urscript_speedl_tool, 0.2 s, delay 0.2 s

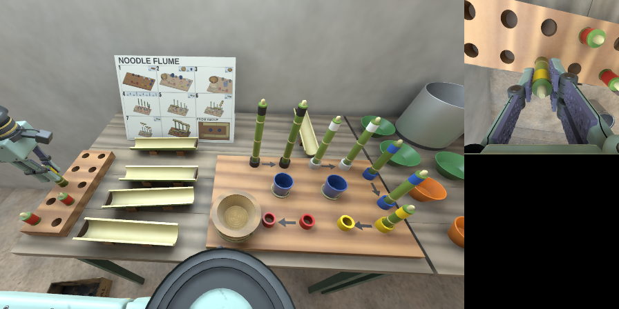R -511 426 316, 0 100 0, 14 0 -99, 19. Base. Head -8 48. Camera 518, 0 74 67, 100 0 0

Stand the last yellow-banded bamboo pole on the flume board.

speedl(in_tool([0.000, 0.000, -0.090, 0.00, 0.00, 0.00]), a=5)
rq_move(255)
set_base([0.000, 0.000, 0.00])
set_head([0.00, 0.00])
